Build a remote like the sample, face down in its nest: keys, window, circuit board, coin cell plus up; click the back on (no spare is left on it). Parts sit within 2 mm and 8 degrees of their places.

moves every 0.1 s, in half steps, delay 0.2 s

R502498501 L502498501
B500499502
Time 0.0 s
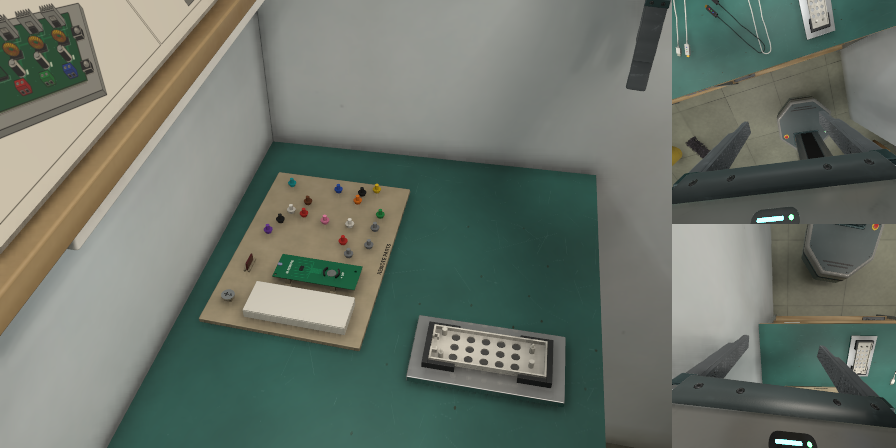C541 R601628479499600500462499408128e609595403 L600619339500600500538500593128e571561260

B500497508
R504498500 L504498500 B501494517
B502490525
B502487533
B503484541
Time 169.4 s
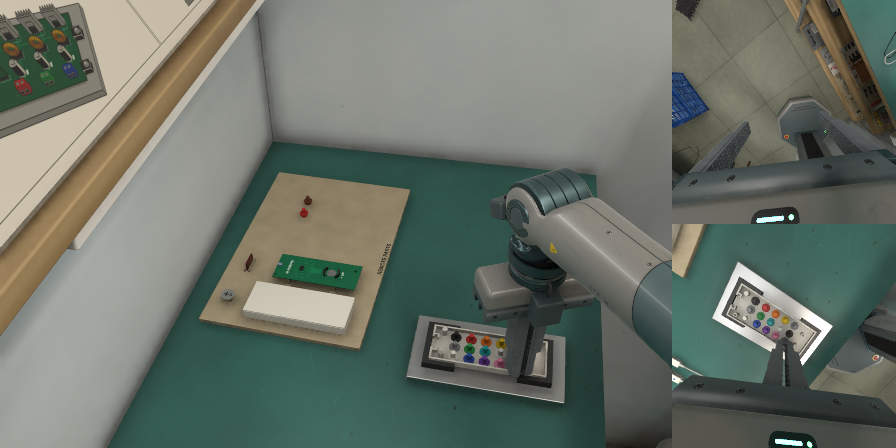C541 R550690397500600500598500518007e591611324 L649619292500600500424500565128e715562240

hold
hold
hold
hold
hold
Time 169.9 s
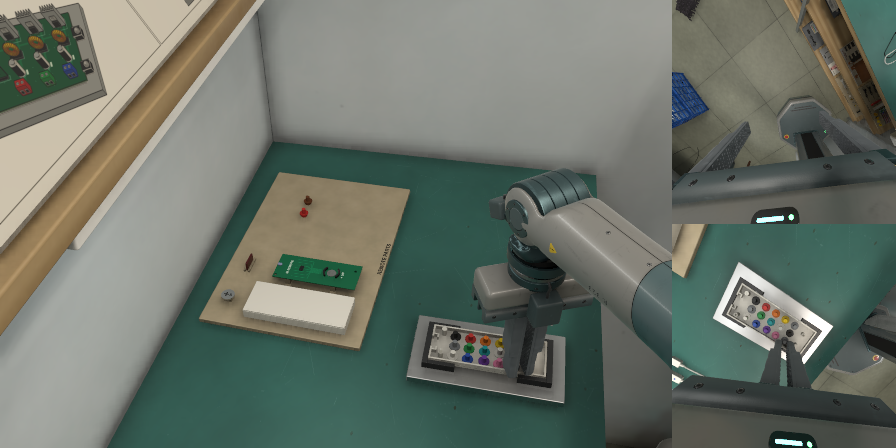C541 R550690397500600500598500518010e591611324 L649619292500600500424500565128e715562240

R501492503
R501478503
R488460512500504500500
R463448526500508500500
R431452544500512500500e419460529
R407468557500514500500
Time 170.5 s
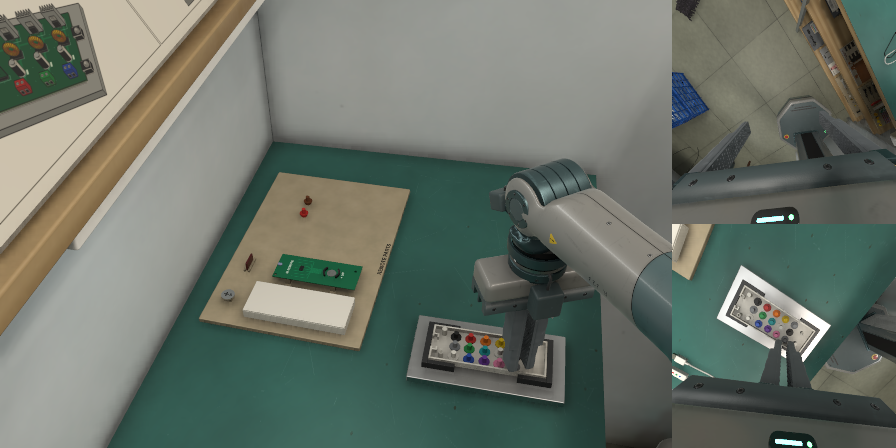C541 R549686398500600500599500516010e590609324 L649619292500600500424500565128e715562240

R393486568500514500500
R389496572500516500500
R389498572500516500510
R389498572499516502500
R390498570499516502500
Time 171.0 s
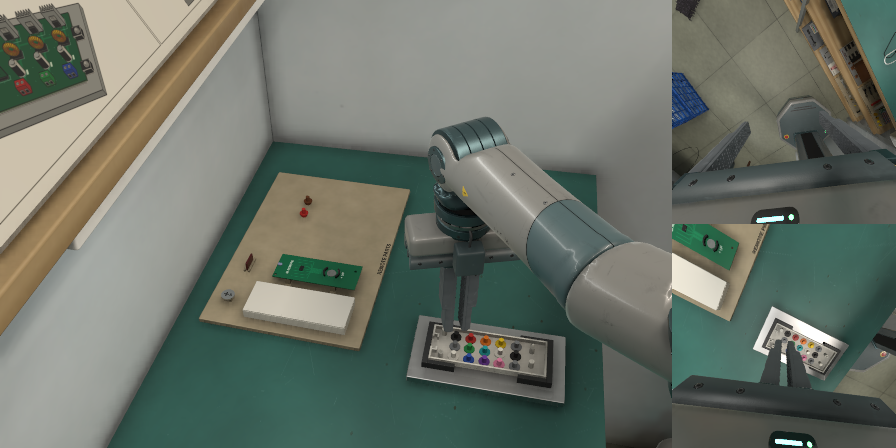C541 R529681410501600500600499506010e569604334 L649619292500600500424500565128e715562240

R388498570501516503500
R388498570501516503500
R387498571501516503500
R387498571501514503500
R388498570501514503500
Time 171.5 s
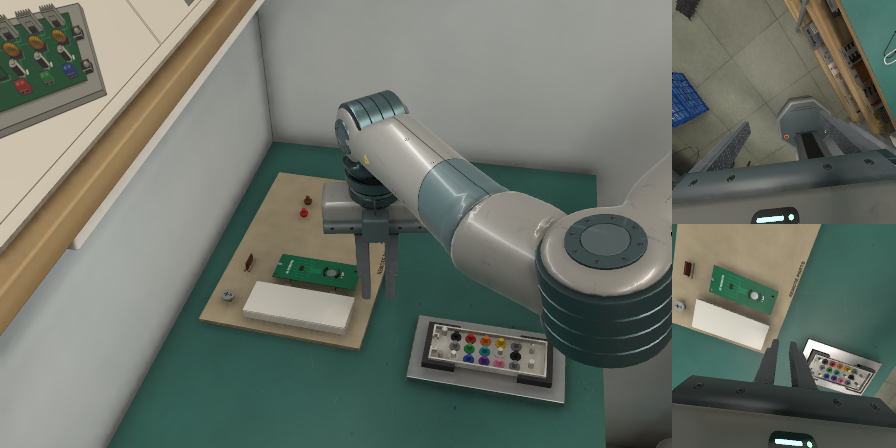C541 R502681427501600500600499493020e546604356 L649619292500600500424500565128e715561240

R388498570501516503500
R389498568501516503500
R389498568498516504500
R389498568498516504500
R395504564500514504500
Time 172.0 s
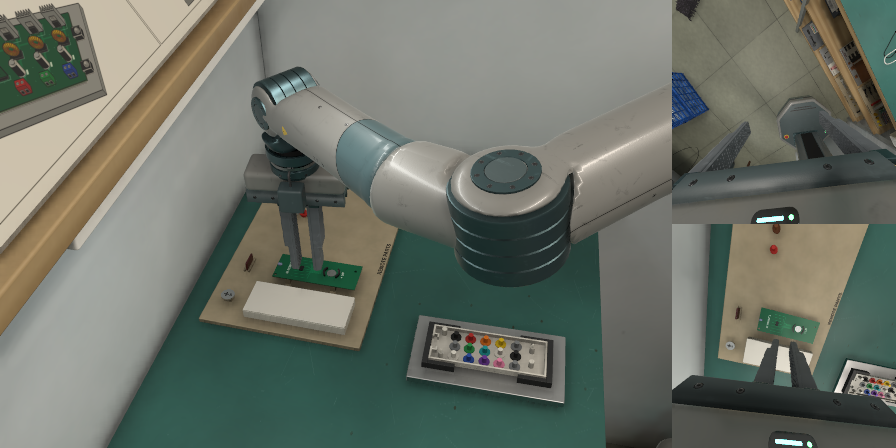C541 R480681441501600500598499482020e535604374 L649619292500600500424500565128e715561240

R408514555500512504500
R431524540500510504500
R456526525498508504500
R479524512
R491520505501504503500
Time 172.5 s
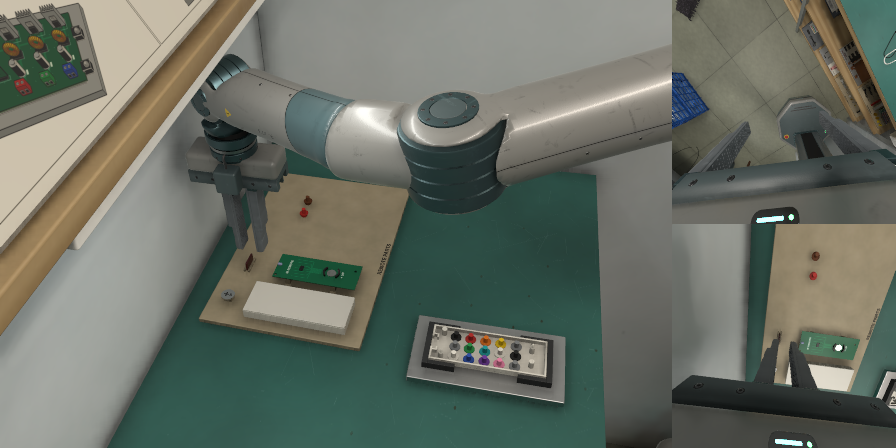C541 R460684453501600500596499473020e526605400 L649619292500600500424500565128e715562240

R498514499
R501508498
hold
hold
R504498502
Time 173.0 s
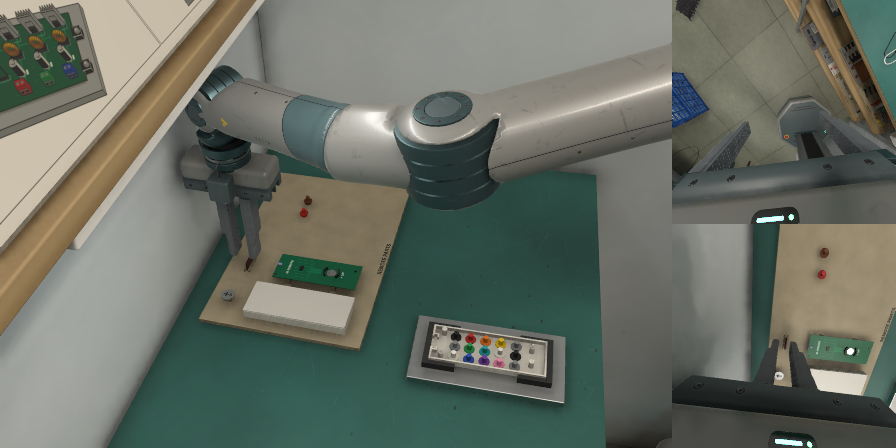C541 R458688454500600500596500471020e525607404 L649619292500600500424500565128e715562240

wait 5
R505496498
R505494498
hold
hold
hold
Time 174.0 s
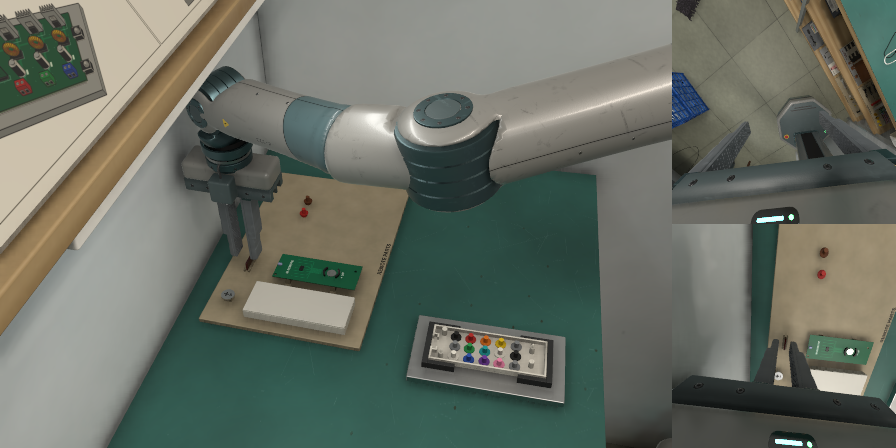C541 R458688454500600500596500471020e526607404 L649619292500600500424500565128e715562240

R503498499
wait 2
R503508499500500500493
R504518500
R504522500
R504520500
R503512499
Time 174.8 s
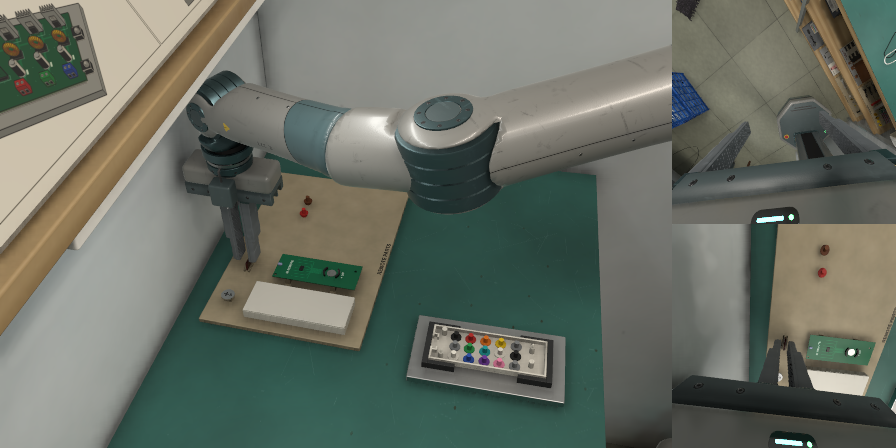C541 R458691454500600500596500471013e526609404 L649619292500600500424500565128e715562240

R503506499
hold
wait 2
R504498500499500502487
hold
hold
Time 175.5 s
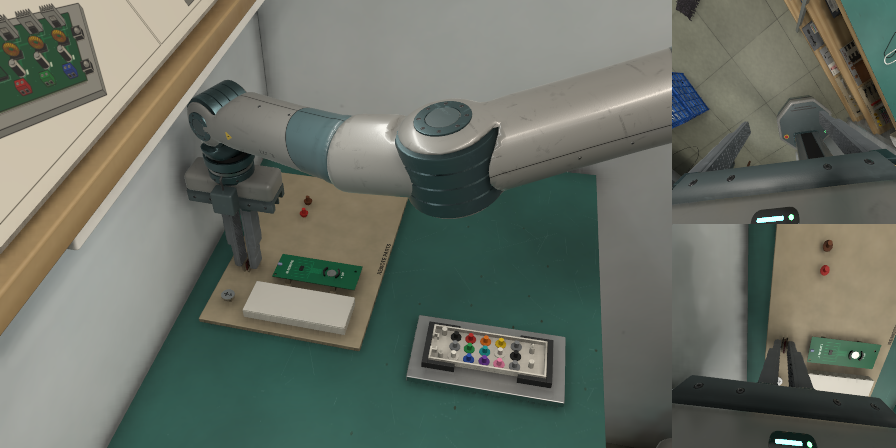C541 R458693454500600500596500471013e526610404 L649619292500600500424500565128e715562240

hold
hold
hold
R502480501
R505460498
R526438484498500499500
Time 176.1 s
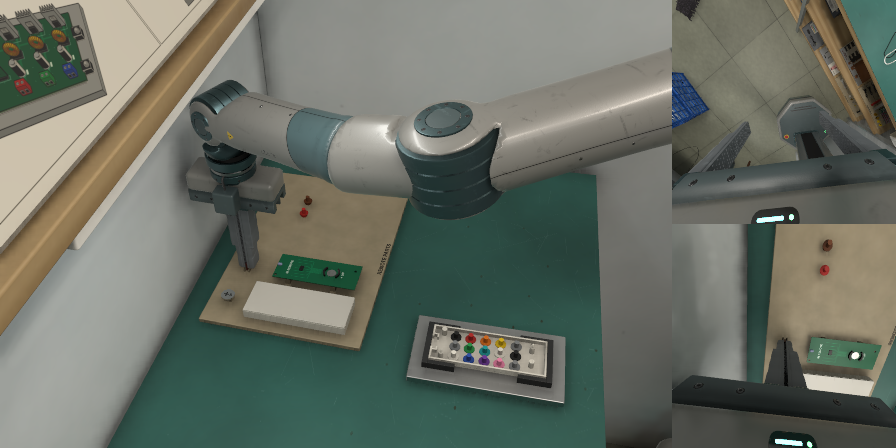C541 R458693454500600500596500471002e526610404 L649619292500600500424500565128e715562240

R553430466496500500500
R585444446496498500500
R606468434496498500500
R619488427496496500500
R622496424494496499500e551498383
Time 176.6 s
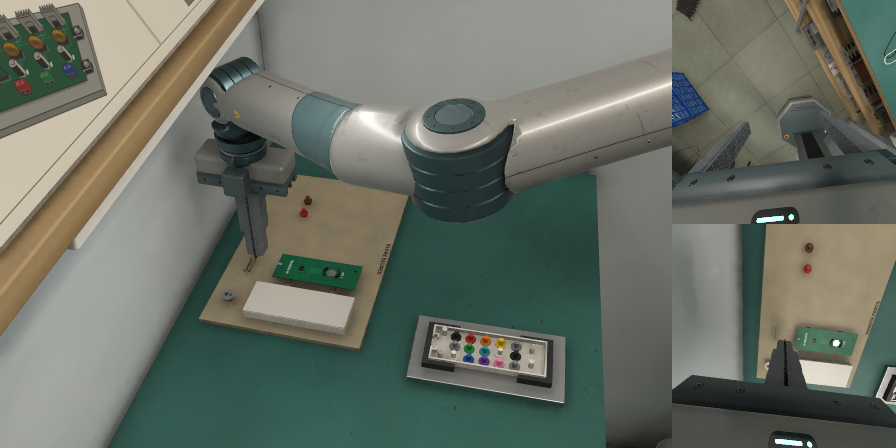C541 R467682447498600497596501471002e529602387 L649619292500600500424500565128e715562240

R623498422
R623498422495498497500
R623498422494498499500
R625498423492498498500
R623500422492496498500
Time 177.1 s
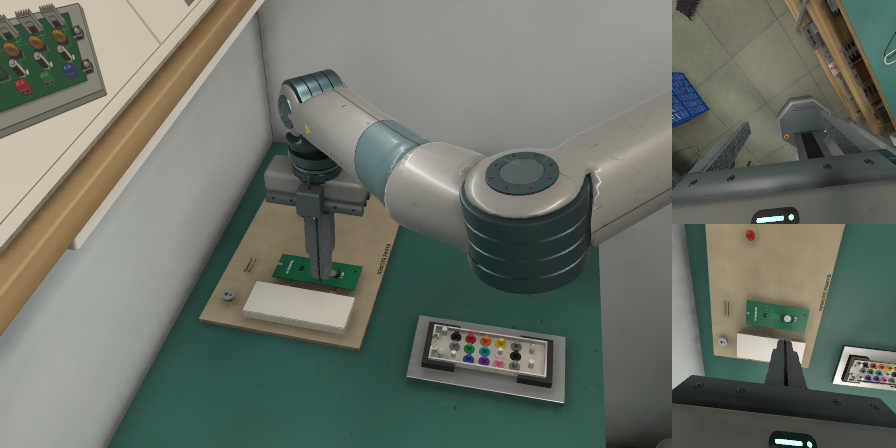C541 R492681431497600494596501473002e541600363 L649619292500600500424500565128e715561240

R622500424
R613504429494496499500
R600508438
R573518456
R547524472
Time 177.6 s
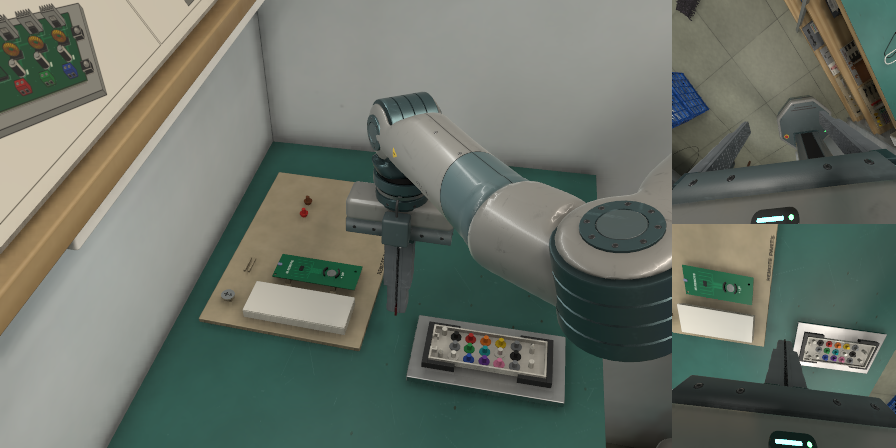C541 R517681414496599489597501475002e555599345 L649619292500600500424500565128e715561240

R523524489
R510520498
R504514502
R502508501
R500504500
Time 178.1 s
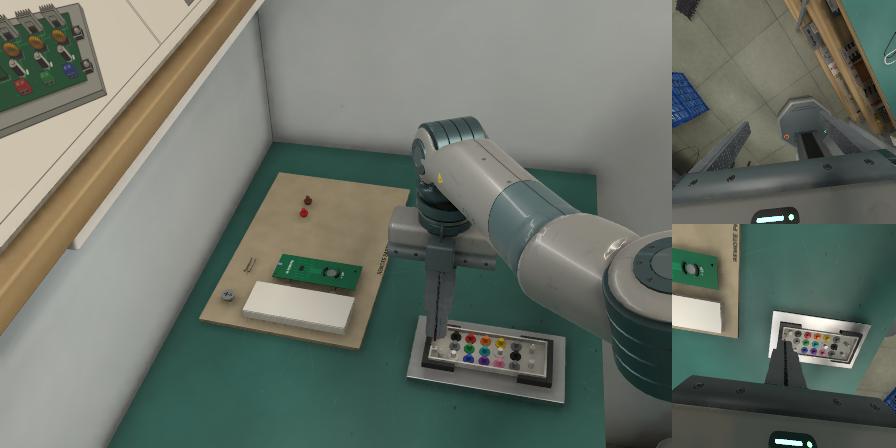C541 R525685409497599488597500476002e560601341 L649619292500600500424500565128e715561240

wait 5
R501500503
hold
hold
hold
hold
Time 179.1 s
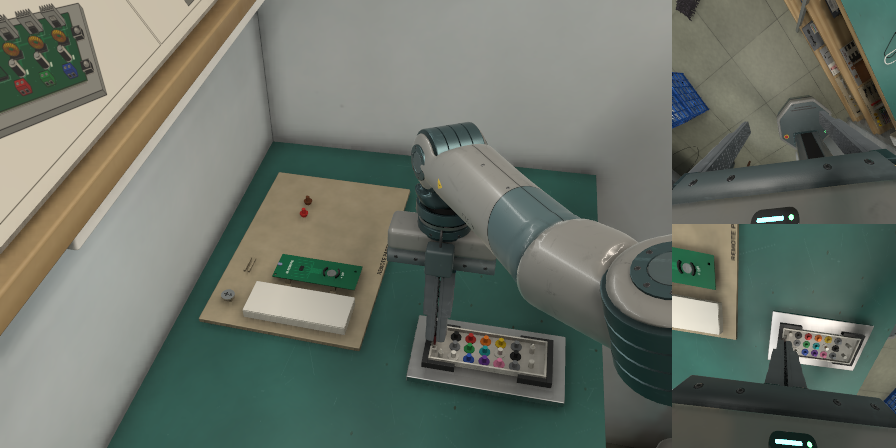C541 R525687409497599488597500476002e560602342 L649619292500600500424500565128e715561240

hold
R501500503
R499502502
R499504502
R501504503
R501504503
R501504503
hold
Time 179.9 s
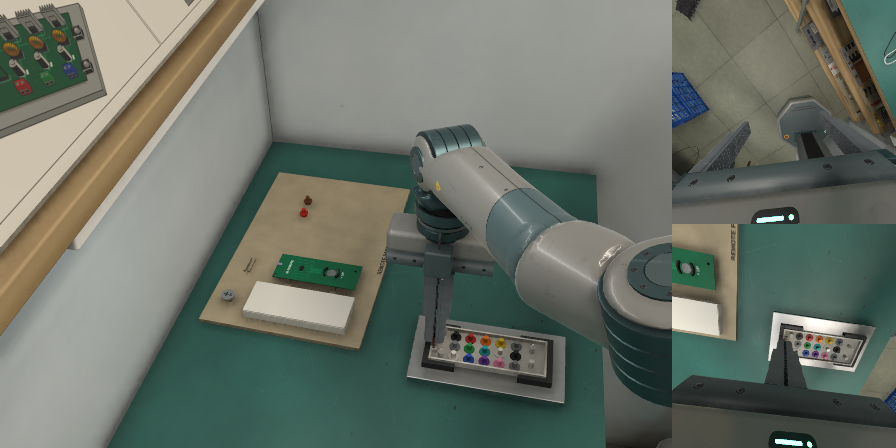C541 R525688410497599488597500476002e559603342 L649619292500600500424500565128e715561240

R502502501
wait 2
R502498501
R502494501
R502490501
R501488503
R501492503
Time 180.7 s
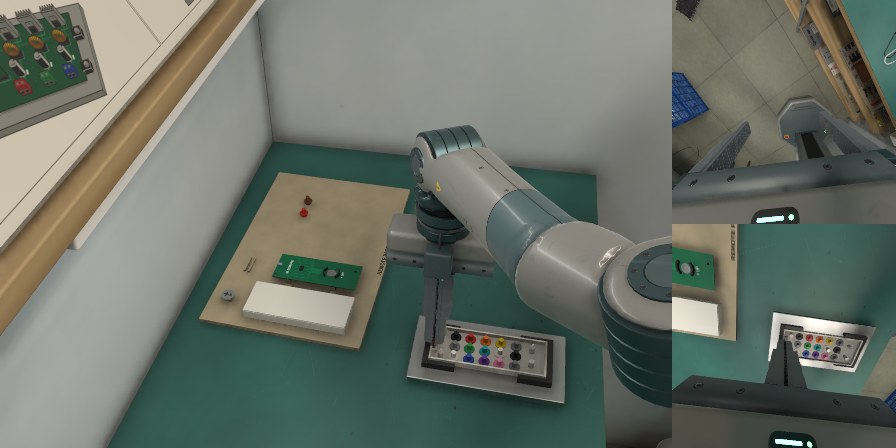C541 R525688410497599488597500476002e560603342 L649619292500600500424500565128e715561240

R501498503
hold
hold
hold
hold
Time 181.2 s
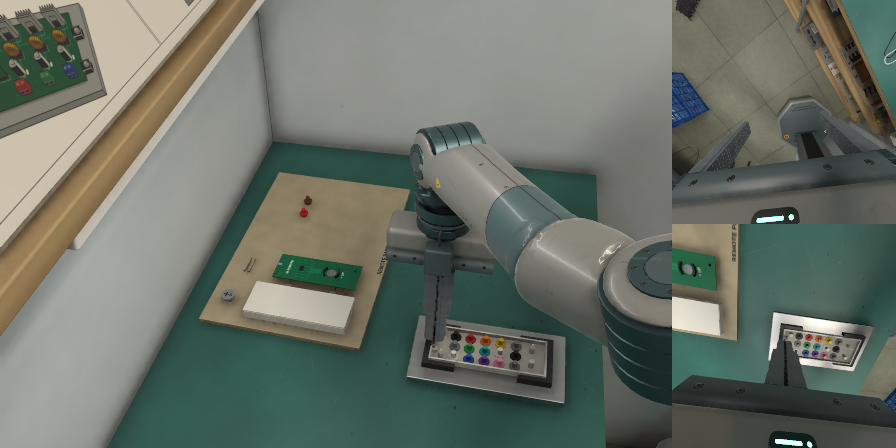C541 R525687410497599488597500476002e559602342 L649619292500600500424500565128e715561240

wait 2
R502500501
R503502499
R503504499
R502504501
R502504501
R502504501
hold
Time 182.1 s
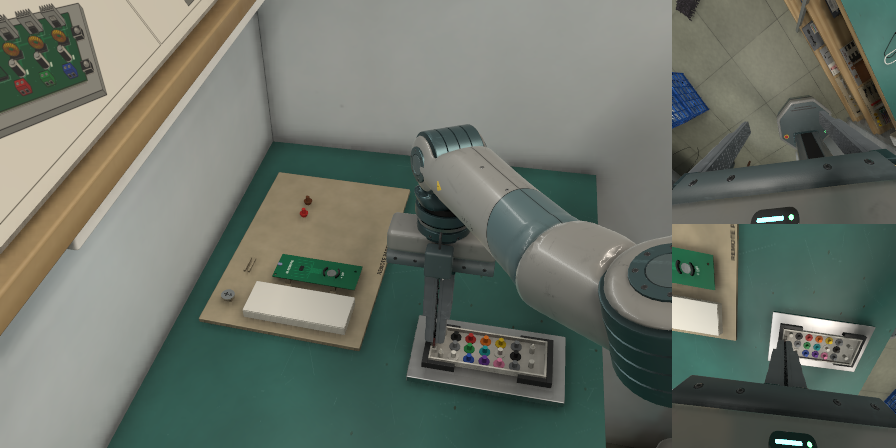C541 R525688410497599488597500476002e560603342 L649619292500600500424500565128e715561240

hold
R501500503
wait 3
R503498504
R504498506501500498500
R502500505505500498500
R501500503513500497500
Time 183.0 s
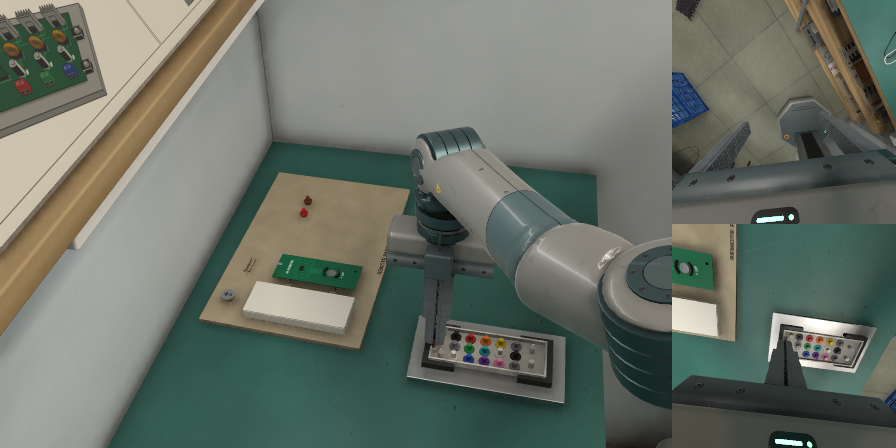C541 R525689410497599488597500476002e559604342 L649619292500600500424500565128e715561240

R500502500515500496500
R502502501514500498500
R500504500512500499500
R500506500507498499500
hold
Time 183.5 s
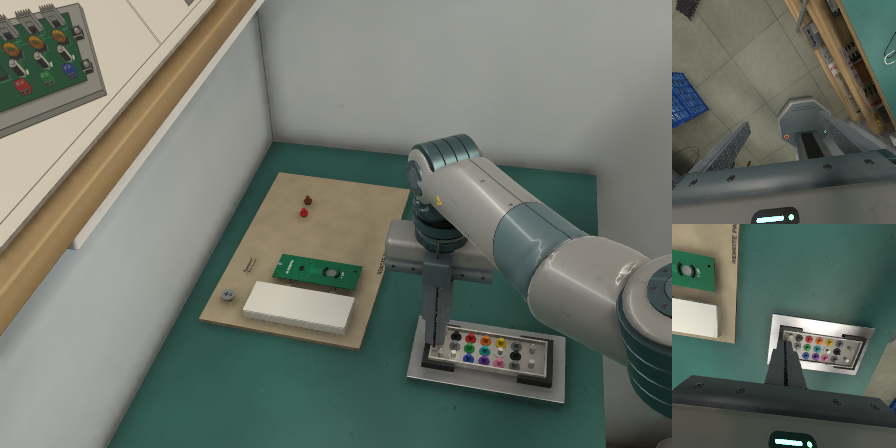C541 R525689410499600496597500476002e563605339 L649619292500600500424500565128e715561240

R502502501503500499500
hold
R502500501
hold
hold
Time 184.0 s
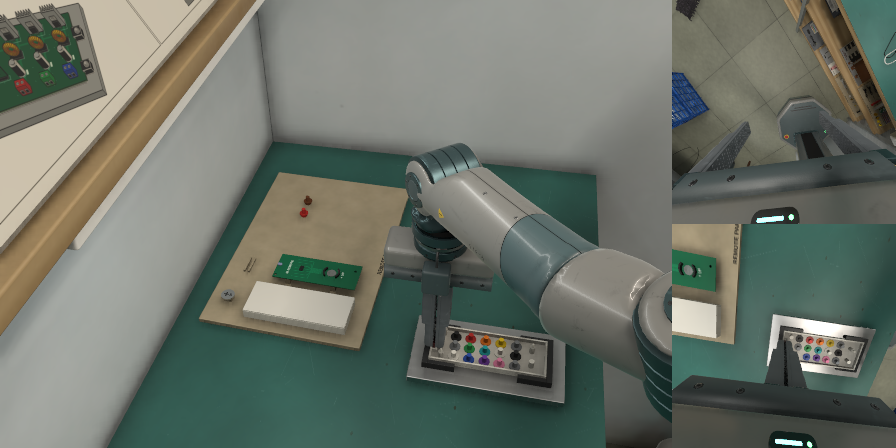C541 R525690410500600500597500476002e565606338 L649619292500600500424500565128e715561240

R502500501498500499510
R502500501498500499507
hold
hold
R501490503500500500497
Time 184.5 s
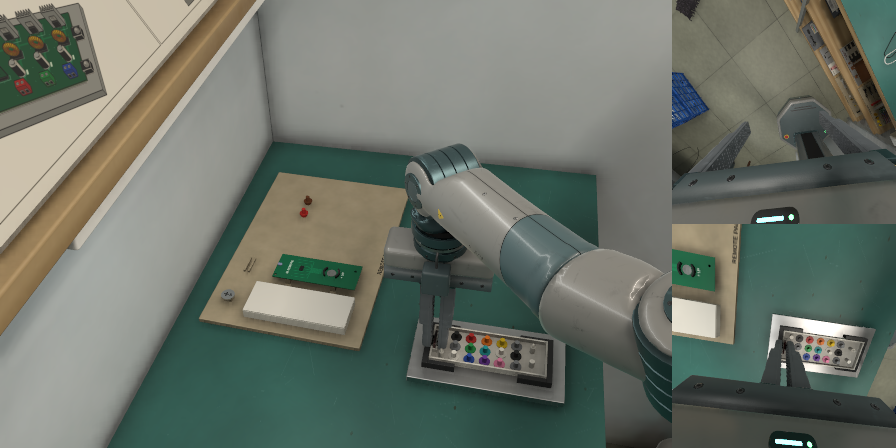C541 R525690410500600500597500476009e565606338 L649619292500600500424500565128e715561240

R501476503
R497462505500508500506
R490454511500522500500
R480458519500536500500
R470468530500542500500
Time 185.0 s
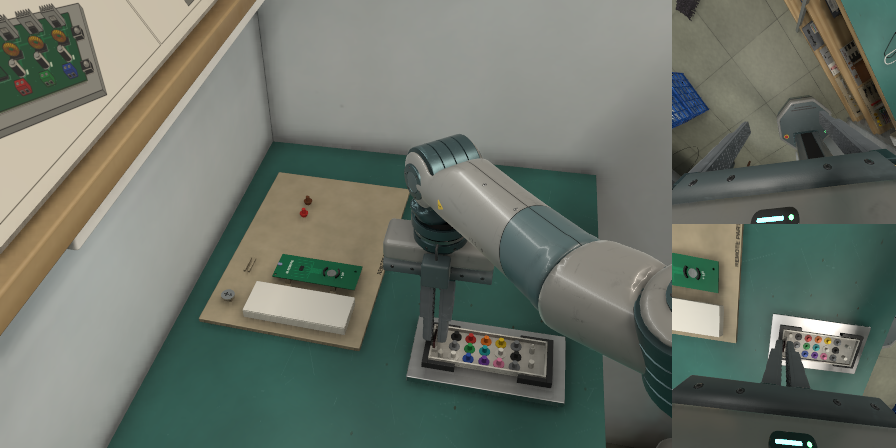C541 R524685410500600500596500472007e564603338 L649619292500600500424500565128e715561240

R463480535500544500500
R459488538502544501500
R458494540502544501540
R458496540501546503540
R458498540499546502540
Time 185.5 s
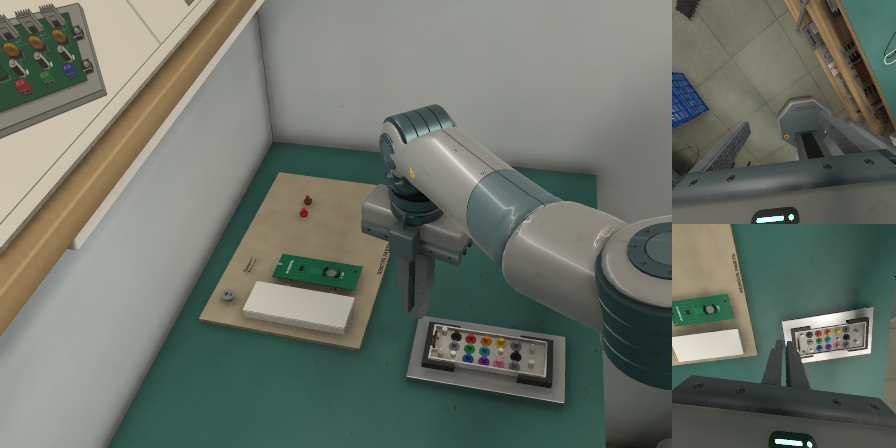C541 R517681417501600500582500442012e556598344 L649619292500600500424500565128e715561240

R458498540499546502529
R458498540500544500500
R459498538500544500500
R459498538500544500500
R459498538501544503500
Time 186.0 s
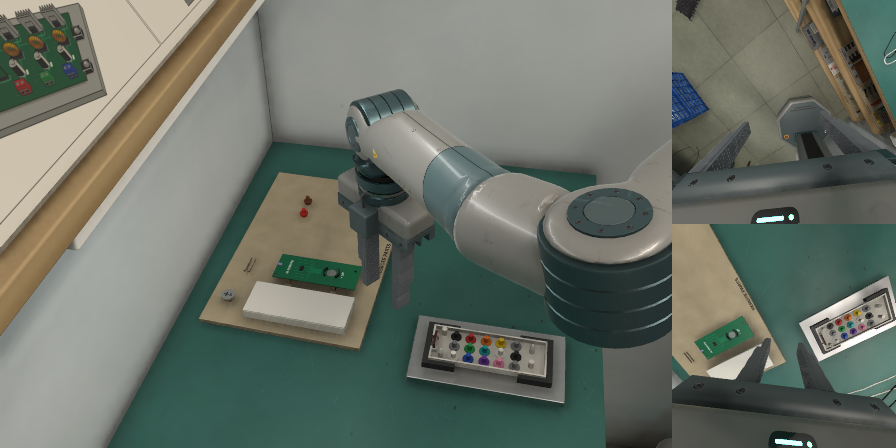C541 R507681425501600500558499418072e548597353 L649619292500600500424500565128e715561240

R460498540501544503500
R461498539501544503500
R460498540500544500500
R458498540500544500500
R458498540500544500500
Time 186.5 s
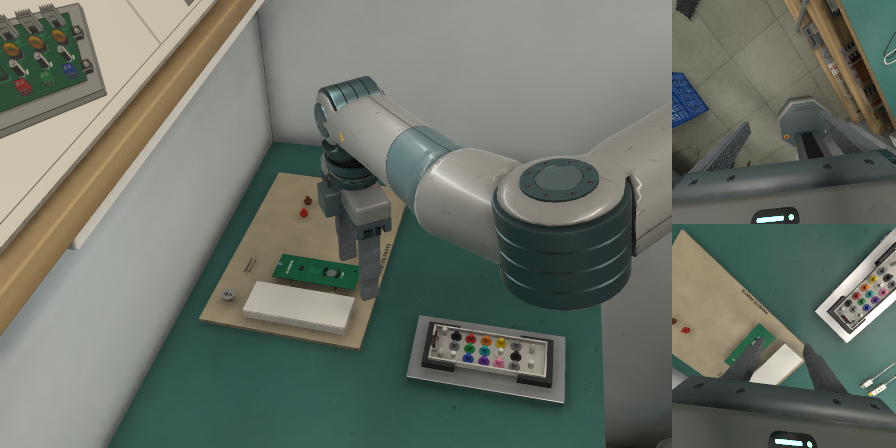C541 R498681434500600500527500404072e541597362 L649619292500600500424500565128e715561240

R459498538501546503500
R461500539501546503500
R462504537501544503500
R464510533500540500500
R471514528500536500500
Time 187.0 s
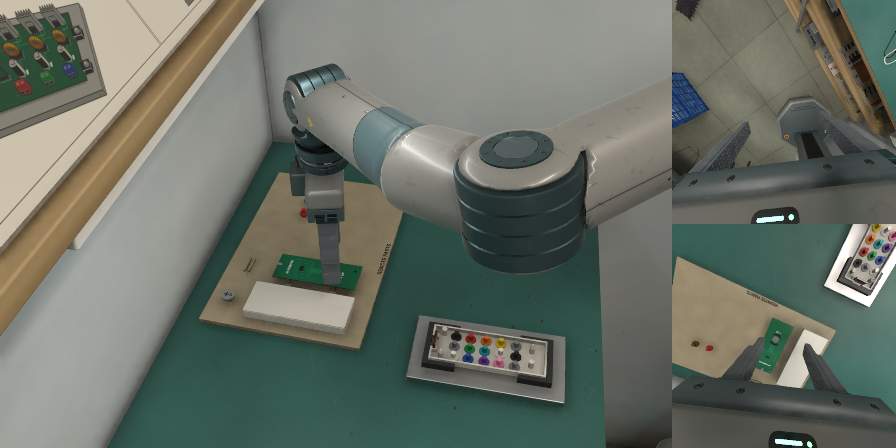C541 R490681441500600500497500400072e536597371 L649619292500600500424500565128e715561240

R480516519499528502500
R490514511501518503500
R497510505501510503500
R502506501
hold
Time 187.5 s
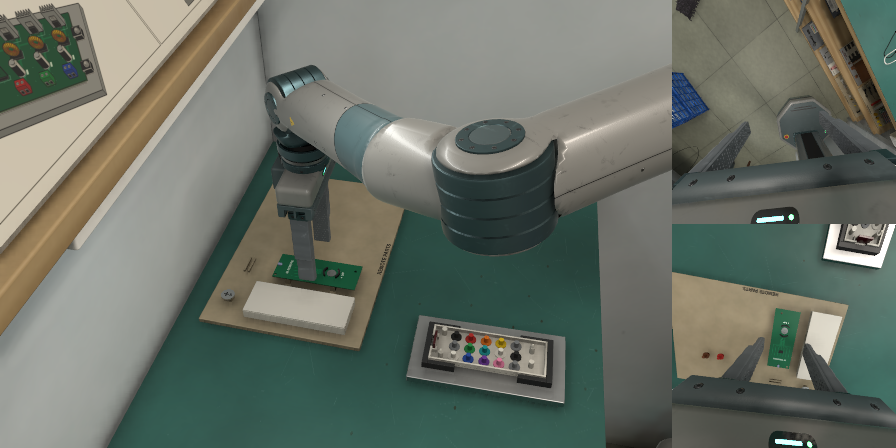C541 R484685446500600500474500403072e532599378 L649619292500600500424500565128e715561240

hold
hold
R502498501
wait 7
R504496500
hold
hold
hold
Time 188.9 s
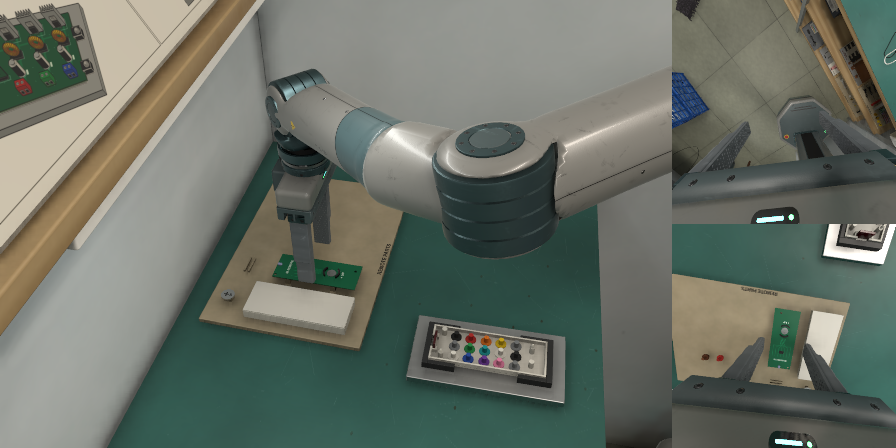C541 R484685446500600500474500403072e532600378 L649619292500600500424500565128e715561240

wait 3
R502508501500502500488
R504520502
R504530502
R503532504
R501526503
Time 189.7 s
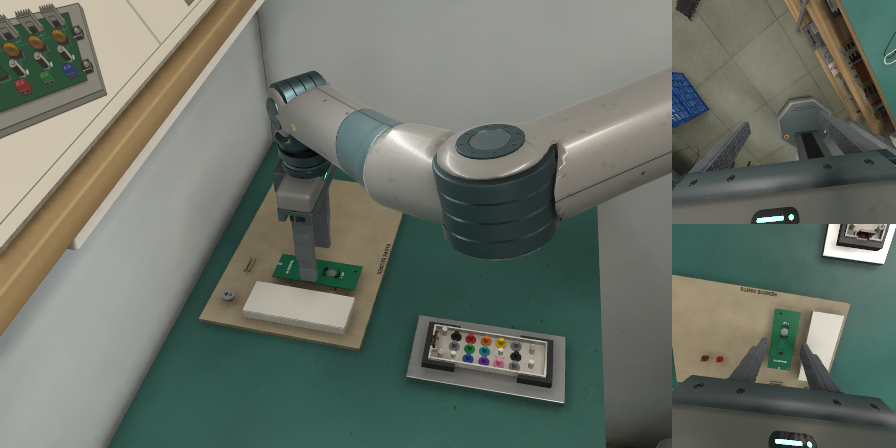C541 R485687446500600500473500404060e532601378 L649619292500600500424500565128e715561240

R502518501
R502510501
hold
hold
hold
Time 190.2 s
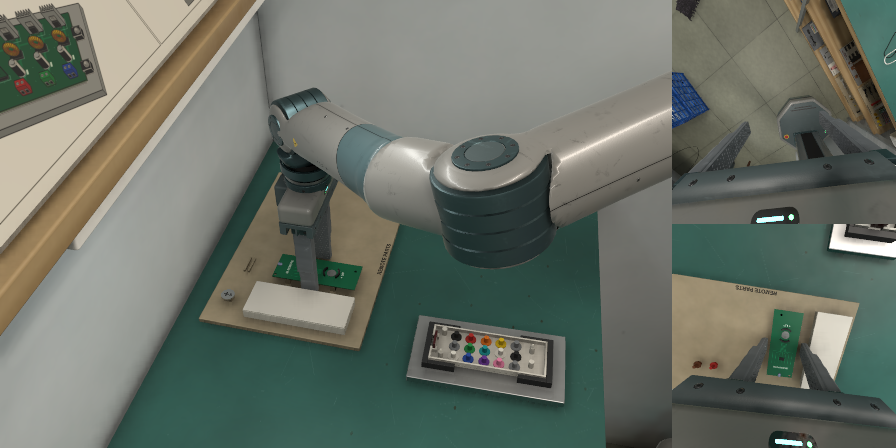C541 R485693446500600500473500404060e532604379 L649619292500600500424500565128e715561240

R503498499500500500483
hold
hold
hold
R504498502500500500494
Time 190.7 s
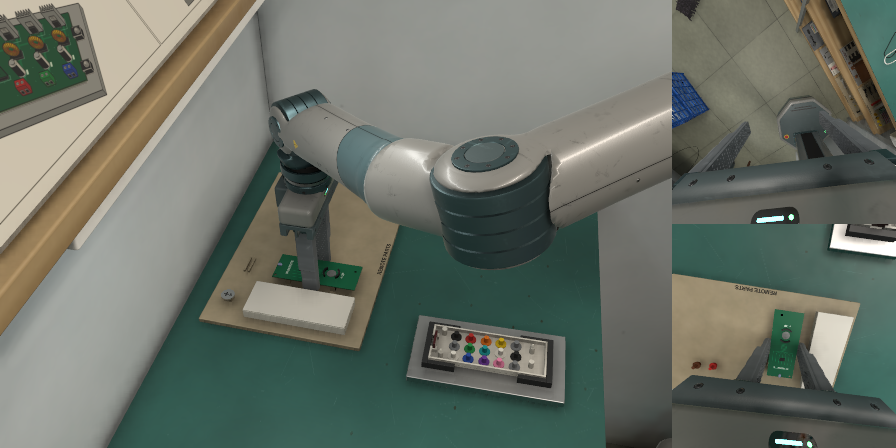C541 R485693446500600500473500404049e532604379 L649619292500600500424500565128e715561240

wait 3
R502482501
R505466498
R520442487
R543432472
R570444452
R592464436498498499500
